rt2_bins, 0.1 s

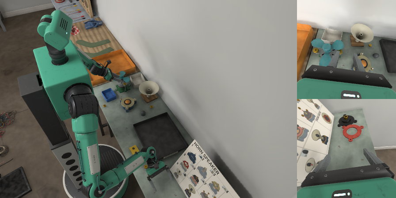R 343 -558 870, 8 -77 -64, -99 -10 0, 109. L 423 287 996, 74 -13 -66, -13 -99 6, 44. Base. Camera 32 -954 2183, 31 59 -75, 88 -47 0

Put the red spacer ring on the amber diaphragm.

0 126 109 125 129 130 117 2 128 128 128 128 128 128 153 128 128 128
